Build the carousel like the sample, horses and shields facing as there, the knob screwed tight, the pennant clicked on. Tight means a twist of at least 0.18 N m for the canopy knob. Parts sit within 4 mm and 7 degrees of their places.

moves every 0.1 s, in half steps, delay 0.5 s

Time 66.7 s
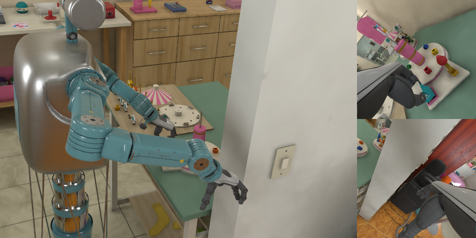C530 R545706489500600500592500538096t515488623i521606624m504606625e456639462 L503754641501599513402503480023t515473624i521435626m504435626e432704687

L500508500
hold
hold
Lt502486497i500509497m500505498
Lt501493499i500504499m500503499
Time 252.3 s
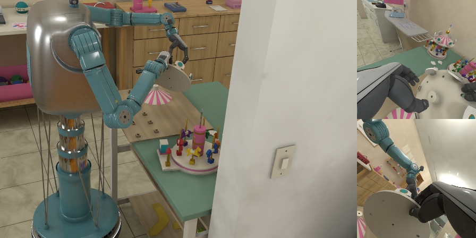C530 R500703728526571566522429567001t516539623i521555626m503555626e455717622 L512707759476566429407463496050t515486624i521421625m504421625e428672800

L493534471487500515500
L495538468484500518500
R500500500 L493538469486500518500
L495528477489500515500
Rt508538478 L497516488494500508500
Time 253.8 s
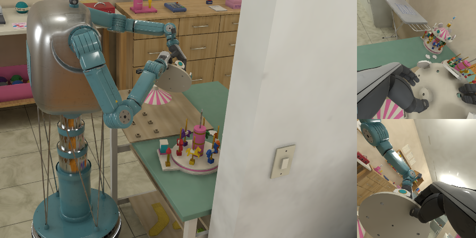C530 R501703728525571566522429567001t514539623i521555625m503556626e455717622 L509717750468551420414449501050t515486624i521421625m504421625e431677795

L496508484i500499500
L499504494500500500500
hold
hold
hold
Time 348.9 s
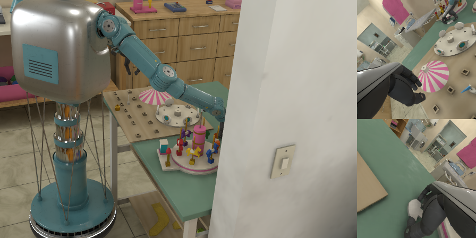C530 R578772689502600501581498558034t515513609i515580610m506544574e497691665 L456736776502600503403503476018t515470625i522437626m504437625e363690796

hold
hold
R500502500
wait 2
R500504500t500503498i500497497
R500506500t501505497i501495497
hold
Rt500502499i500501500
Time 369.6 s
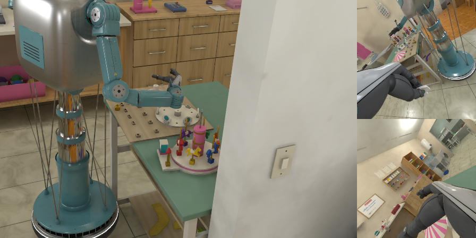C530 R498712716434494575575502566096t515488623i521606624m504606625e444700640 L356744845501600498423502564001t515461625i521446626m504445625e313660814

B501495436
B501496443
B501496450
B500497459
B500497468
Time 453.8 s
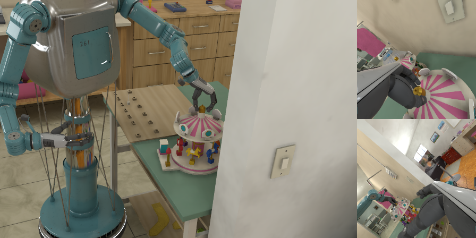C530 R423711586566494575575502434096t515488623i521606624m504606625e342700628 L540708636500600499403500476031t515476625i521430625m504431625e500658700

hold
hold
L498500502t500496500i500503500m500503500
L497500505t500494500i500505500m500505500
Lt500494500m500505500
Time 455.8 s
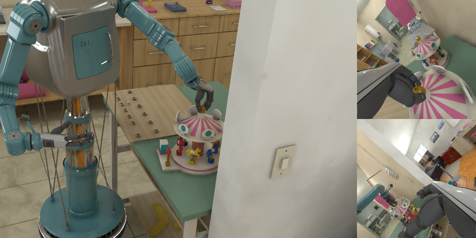C530 R423712586566494575575502434096t515488623i521606624m504606625e342700628 L539708636500600500424500436020t516471624i521436625m504436625e493654688

L500500502500602500500e546494596
L500500502500602500500
L500500502500604502500
L500500502500604502500t500476492
L500500502500604500500
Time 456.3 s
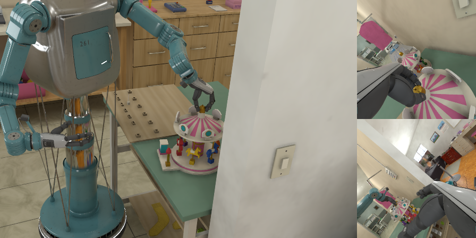C530 R422712586566494575575502434096t515488623i521606624m504606625e342700628 L539709636500600500401500488020t516471624i521436625m504436625e502658704

L500500502498602500500e514474536
L502500502498596500500
L502500502498590500500
L502500502498588500500
L504500501500588500500
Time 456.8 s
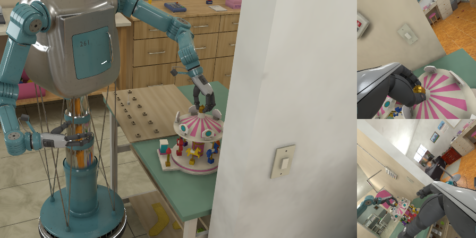C530 R423711586566494575575502434096t515488623i521606624m504606625e342700628 L538709636500600501436499577020t516471624i521436625m504436625e512656727

L504500499500584500500
L500500500500500500500
hold
L500500500
hold
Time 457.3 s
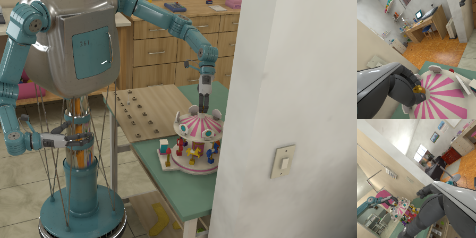C530 R422711586566494575575502434096t515488623i521606624m504606625e342700628 L538709637500600501504499600020t516470624i521436625m504436625e512653726

hold
Lt501477492
L502500500500496500500t500489497i500506498m501504498
L502500498500490500500t500501500i500499500m500500501
L503500497500478498500m500499500
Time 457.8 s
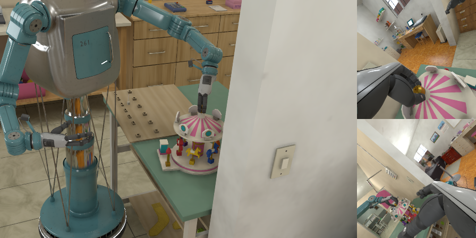C530 R423711586566494575575502434096t515488623i521606624m504606625e342700628 L538709637500600501512499599020t514470624i521437625m504436625e512654723

L504500499500464498500t500501500i500498500m500498500
L502500500498444500500t500501500i500498500m500497500
L500502498498426500500t500502500i500497500m500496500
L500502498500414500500t500503500i500496500
L502498498500406500500t501503500i500498500
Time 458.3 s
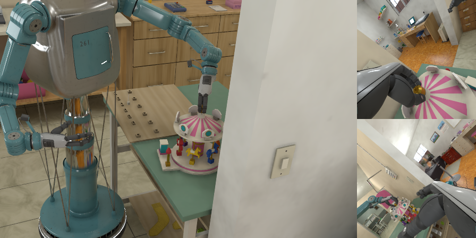C530 R423711586566494575575502434096t515488623i521606624m504606625e342700628 L538709637500600501504499600023t514473625i521435625m504435626e512653724

L503498497498402500500
L503498497498402498500t501501500
L502500498500402498500
L502500500500402500500t500499500
L502500500500402500500
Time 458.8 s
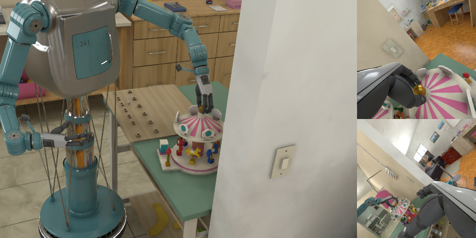C530 R423711586566494575575502434096t515488623i521606624m504606625e342700628 L539709637500600501443499582030t514476625i521431625m504431625e513654728

L502500500502404500500
L500500500502404500500
L500500500502406500500
L500502502502418500500
L498502502500438500500
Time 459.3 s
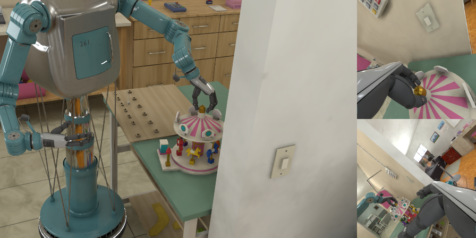C530 R423711586566494575575502434096t515488623i521606624m504606625e342700628 L539708636499600499402500518031t515477625i521431625m504431625e509657716

L498500502500466500500
L500500500500488500500
hold
hold
hold
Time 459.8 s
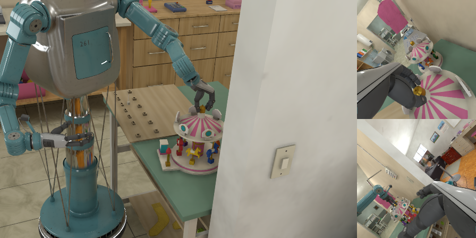C530 R423712586566494575575502434096t515488623i521606624m504606625e342700628 L540709636500600500421500439031t515476625i521431625m504431625e494654689

L498500500t500493500i500504501m500505500
L496500501502500498500
L498500500t500493500i500505500m500505500
Lt500500499i500507499m500506499
Lt500493498i500505499m500502499
Lt501484495i499509497m501504498
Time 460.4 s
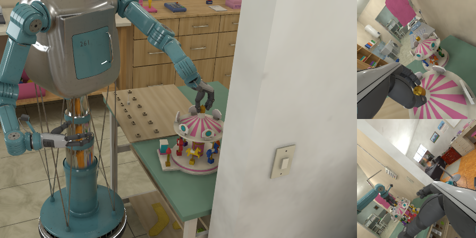C530 R423712586566494575575502434096t515488623i521606624m504606625e342700628 L539709636500600500424500435029t515475625i521432625m504431625e492653687

Lt502474492i499513496m501505498
L500500500500502500500t502479494i499510497m501504498
L500500502500512500500m500505498e519502520
L500500502500528500500t501482495
L502500502500552500500i499511496
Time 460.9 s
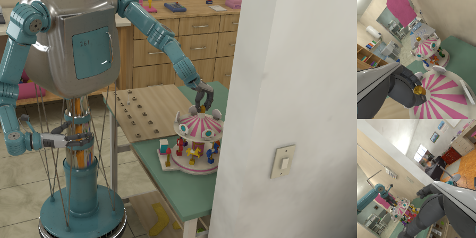C530 R423711586566494575575502434096t515488623i521606624m504606625e342700628 L539709636501600500424501435022t515473625i521437626m504436625e492653687

L502500500500574502500t501479494i499513496m500506498
L500500500500590502500t501477492i499514495
L500500500500598500500t502474491i500515495m501507497
L500500502498602500500e545498599
L500500502498604500500
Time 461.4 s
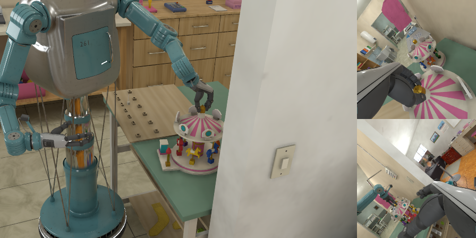C530 R423711586566494575575502434096t515488623i521606624m504606625e342700628 L539709636501600500413501451020t516471625i521436626m504436625e498655694

L502500500500604500500t501475491
L500500500500602500500
L500500500500600500500
L500500500498600500500e515472531
L502500500498594500500
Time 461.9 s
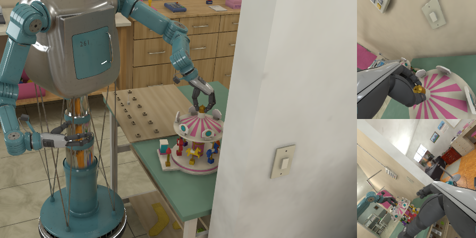C530 R422711586566494575575502434096t515488623i521606624m504606625e342700628 L539709636500600500403500524019t516471625i522437625m504436625e507658713

L502500500498586500500
L502500498498582500500
L502500498500584500500
L502500498500584500500
L502500498500574500500
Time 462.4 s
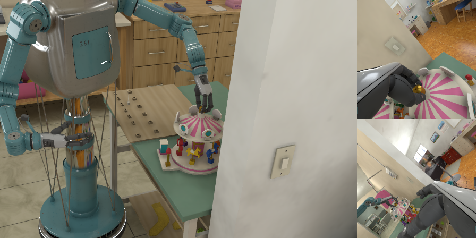C530 R423711586566494575575502434096t515488623i521606624m504606625e342700628 L538709637500600500465500594019t516471624i522437625m504436625e513652729

L502500498500560500500
L499498496500536500500
hold
hold
hold
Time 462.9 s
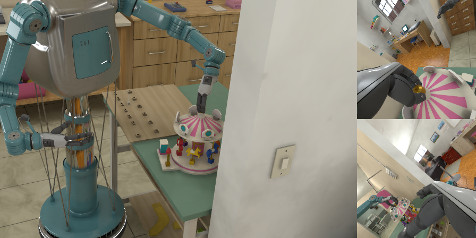C530 R423711586566494575575502434096t515488623i521606624m504606625e342700628 L538709637500600500535500594019t516471625i523437625m504436625e510653716

hold
L499500496500496502500t500487497i499508498m500504499
L499498496500490502500t500499500i500500501m500500501
L499498496500478500500t500501500i500499500m500499500
L499500496500464500500t500501500i500498500m500498500
L501502496500444500500t500500499i500498499m500497499e517506568
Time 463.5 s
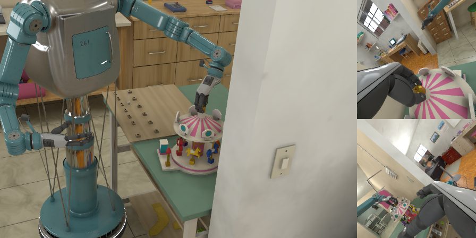C530 R423711586566494575575502434096t515488623i521606624m504606625e342700628 L538709637500600500549500587019t516471625i523437625m504436625e508651709

L499500496500428500500t500501500i500497500m500497500
L498500498498420500500t500502499i499495500m500496500
L498498498498416500500i499496500
L500498498498416500500
L499500496498414502500
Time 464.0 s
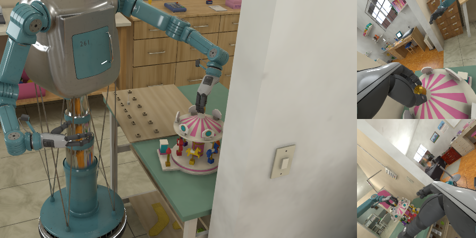C530 R423711586566494575575502434096t515488623i521606624m504606625e342700628 L539709636500600500531500595025t516475625i523435626m504435625e510652715

L502500498500412502500
L502500498500406500500t500499500i499500500
L504498499500402498500
L502500498500400498500
L504500499500400500500
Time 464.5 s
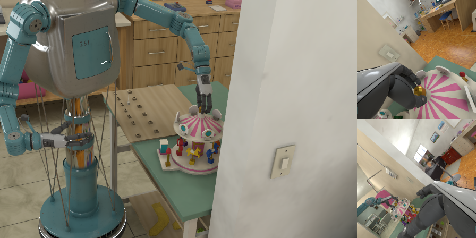C530 R423711586566494575575502434096t515488623i521606624m504606625e342700628 L538709636500600500454500589031t516477624i522430626m504431625e513651728

L502500500500400500500
L500502502500400500500
L500502502500400500500
L500500502502406500500
L500500500502422500500
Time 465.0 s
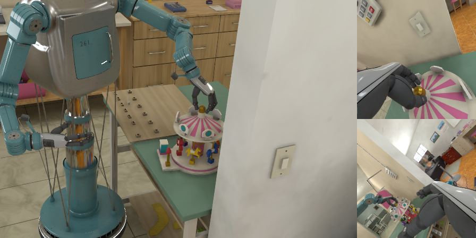C530 R423711586566494575575502434096t515488623i521606624m504606625e342700628 L539708636500600499405500532031t516476624i521430626m504431625e511654719

L498500500502444500500
L498500502500472500500
hold
L500502502500500500500
hold
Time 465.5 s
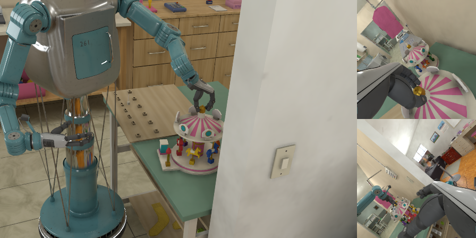C530 R423712586566494575575502434096t515488623i521606624m504606625e342700628 L539708636500600499417500445031t516476624i521430626m504431625e496654692

Lt499499500i500502500m500501500
Lt499496500i500506500m500504500
L500502500500500502500
Lt500496500i500506500m500504500
Lt500501500i500501500m500504500
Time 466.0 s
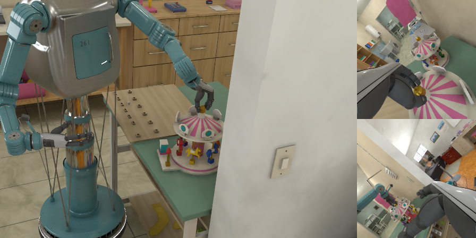C530 R423711586566494575575502434096t515488623i521606624m504606625e342700628 L539709636501600500424500435031t516476624i521430626m504431625e493653687

Lm500505500
Lt501493498i500506498m500501499
L498500500t501484496i500511496m500503498
Lt502483495i500512496m500504497
L500500500502510500500t501485496m500505498
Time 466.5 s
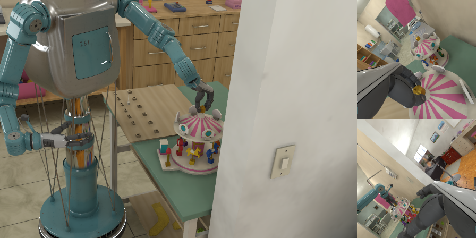C530 R423711586566494575575502434096t515488623i521606624m504606625e342700628 L539709636500600500424500435024t515474624i521435626m504436626e492652687

L500500500502524500500t501483495i499512496m501506498e523506530
L500500500500548500500i499512496
L500500500500570500500i499513496
L500500500500586500500t501482495m500507498
L500500500500596500500t501479493i498514495m500507497e553502599
L498500502500602500500
L500500502500602502500
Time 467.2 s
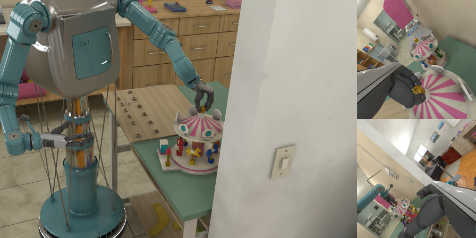C530 R423712586566494575575502434096t515488623i521606624m504606625e342700628 L539709636500600501417501444020t516471624i522437625m504435625e497654693

L500500502500602502500
L500500502498602502500e524484570
L500500502498600500500
L502500502498598500500
L502500502498592500500e509478514
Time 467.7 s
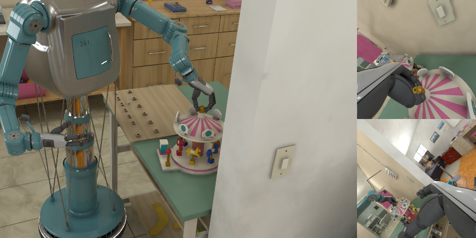C530 R423712586566494575575502434096t515488623i521606624m504606625e342700628 L539709636501600501402501522019t516471624i521438625m504436625e509655717

L504500501498584500500
L504500499500580500500
L506500499500582500500
L506500499500584500500
L506500499498576500500
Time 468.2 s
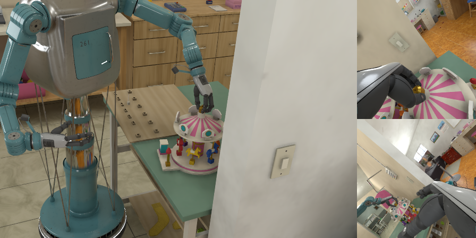C530 R423711586566494575575502434096t515488623i521606624m504606625e342700628 L538709636500600500455500589019t516471624i521438625m504436624e514651729

L505500497498564500500
L503500497498542500500
L503500495500520500500t498478492m501505498
hold
hold
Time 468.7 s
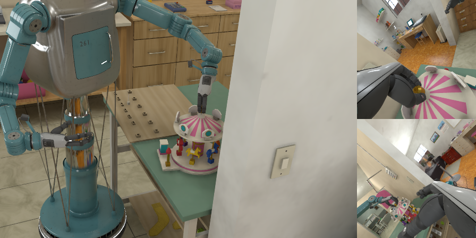C530 R422711586566494575575502434096t515488623i521606624m504606625e342700628 L538709637500600501526499596019t517471624i521438625m504436624e511652717

hold
L502500498500500500500t497478493m500505499
hold
L502502498
hold
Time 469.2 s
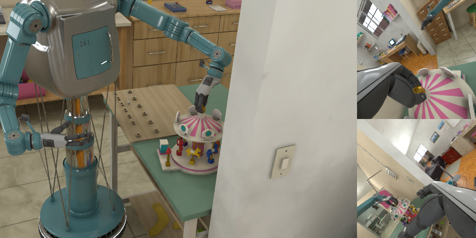C530 R422711586566494575575502434096t515488623i521606624m504606625e342700628 L538709637500600500550500587019t517471624i521438625m504437624e508650709

L503500497500498500500t498484495i500510497m500505498
L503500495500494500500t500494498i500503499m500502499
L503500493498488500500t500501500i500499500m500499500
L505500493498476500500t500501500m500498500
L505500493500462500500t500501500i499498500m500497500
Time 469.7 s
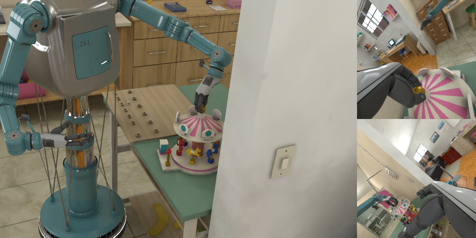C530 R422711586566494575575502434096t515488623i521606624m504606625e342700628 L538709637500600500551500586019t516471624i521438625m504436625e508651709

L503500495500442500500t500501500i500498500m500497500
L502500498500426500500t499502500i500496500m500497500
L500500498498420500500t499501499i500497500
L499498496498418500500
L499498496498418500500
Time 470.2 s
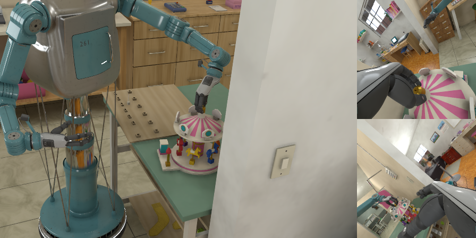C530 R422711586566494575575502434096t515488623i521606624m504606625e342700628 L538709637500600500543500590023t516474624i521437625m504435625e509651713

L500498498500416500500
L502500500500414500500
L503498497498408500500i500499500
L503500497498402500500t500499501m500499500
L503500497500400500500i500499500
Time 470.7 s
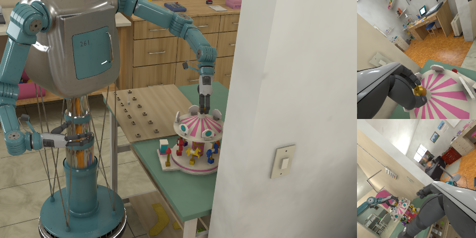C530 R423711586566494575575502434096t515488623i521606624m504606625e342700628 L539709636501600500483500598030t516477624i521433625m504432625e513651727

L502500500502400498500i500499500
L502498500502400498500e468502413
L502500500500400500500
L502500500500400500500
L500500502502406500500
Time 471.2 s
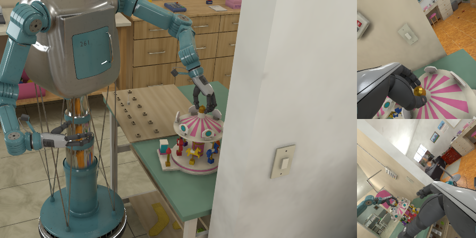C530 R423711586566494575575502434096t515488623i521606624m504606625e342700628 L539709636500600500418500557030t515477624i521432625m504431625e512653723

L498500502502420500500
L498502502500442500500
L498502500500470500500e468478458
L500500500
hold
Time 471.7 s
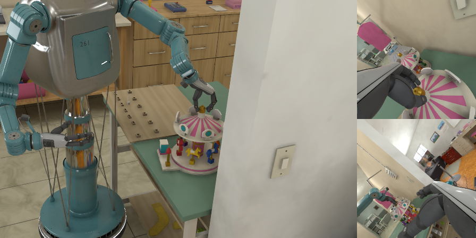C530 R423711586566494575575502434096t515488623i521606624m504606625e342700628 L540709635500600500404500473030t515476624i521431625m504431625e503655701

hold
L499500504t500499500
L499500506t500495500i501504500m500504500
hold
Lt500495500i500504500m500504500
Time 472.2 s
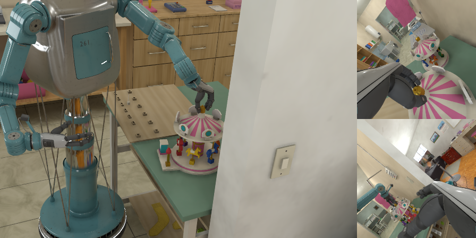C530 R423712586566494575575502434096t515488623i521606624m504606625e342700628 L540709636500600500424500435030t516476624i521431625m504431625e492650686

Lt499500499i500504500m500504500
Li500504500m500504500
L500500502t500498499i500499500m500499500
Lt501488498i500504499m501501500
L498500498500512500500t502479495i499509497m501503499
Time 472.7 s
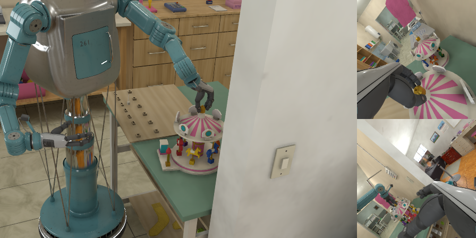C530 R423711586566494575575502434096t515488623i521606624m504606625e342700628 L539709636500600500424500435025t516474625i521434625m504434625e493651687

L500500500500528500500t502475492i499514495m501507497
L502500502500552500500i499515495
L502500502500574502500i499516495m500509497
L500500502500590500500t501477492i499515495m500508497e558504594
L500500500500598500500
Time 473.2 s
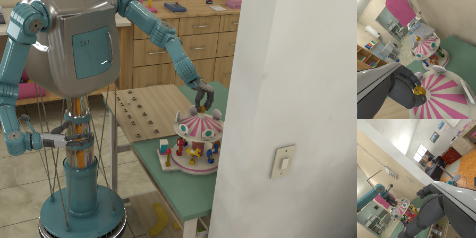C530 R423712586566494575575502434096t515488623i521606624m504606625e342700628 L539709636500600500423500436022t516472624i521436625m504435625e494651689

L500500500500602500500
L500502502500602502500
L500502502500602502500e528486580
L500502502500602500500
L500502502498602500500
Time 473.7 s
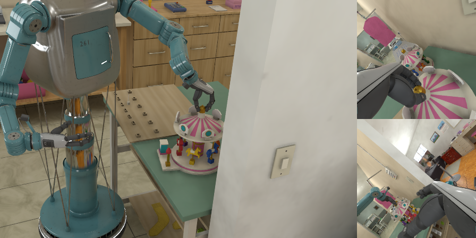C530 R422712586566494575575502434096t515488623i521606624m504606625e342700628 L539709636500600500402500480020t517471624i521437625m504436625e504654704

L500502502498600500500e511480532
L502500502498592500500
L502500502500584500500
L502500500500580500500t499477492
L504502499500582500500
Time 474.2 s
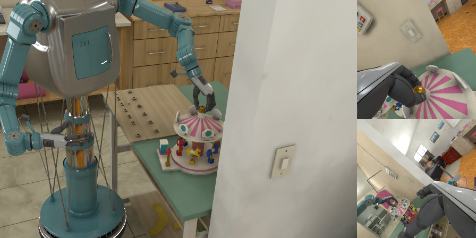C530 R423711586566494575575502434096t515488623i521606624m504606625e342700628 L538709636500600501424500564020t517471624i521437625m504436625e513652724

L504502499500582500500
L504500499498576500500
L504500499498562500500
L502500498498538500500
L502500498500516500500
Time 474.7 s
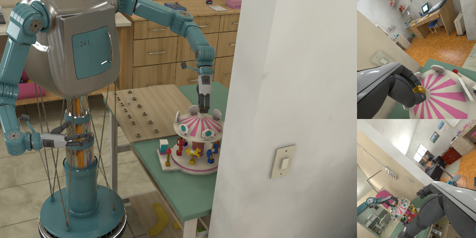C530 R422711586566494575575502434096t515488623i521606624m504606625e342700628 L538709637501600501500499600020t517471624i521437625m504436625e513650724

hold
hold
L502500498500496500500t499481494i500512496m500505498
L501500496500490500500t499493498i500504499m500502499
L503500495500478500500t500501500i500499500m500499500
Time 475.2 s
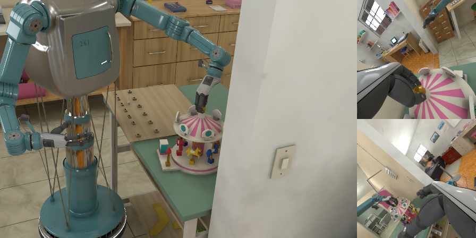C530 R422711586566494575575502434096t515488623i521606624m504606625e342700628 L538709637500600499549500587020t517471624i521437625m504436625e509650710

L503500495500464500500t500501500m500499500
L503502497500442500500t500501500i499498500m500498500e521498567
L502500498500426500500t500501500i500498500m500497500
L500500498498422500500t500502500i500497500m500496500
L497500497498422500500i500497500
